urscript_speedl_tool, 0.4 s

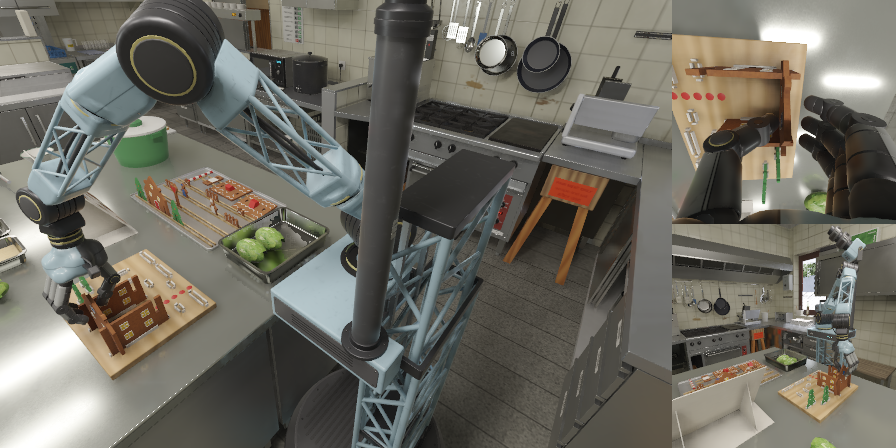R -573 643 571, -3 100 -8, -61 -8 -79, 29, tips 0 -19 176, 30 34 178, 0 34 178, -30 34 178. Base. Camera 794, 2 57 82, 100 -3 0

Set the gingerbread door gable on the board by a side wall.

speedl(in_tool([-0.044, -0.029, -0.153, 0.01, -0.03, 0.00]), a=5)
rq_move(206)
set_thumb([0.000, 0.000, 0.000])
set_index([0.000, 0.000, 0.000])
set_middle([0.000, 0.000, 0.000])
set_ring([0.000, 0.000, 0.000])
set_base([0.000, 0.000, 0.000])
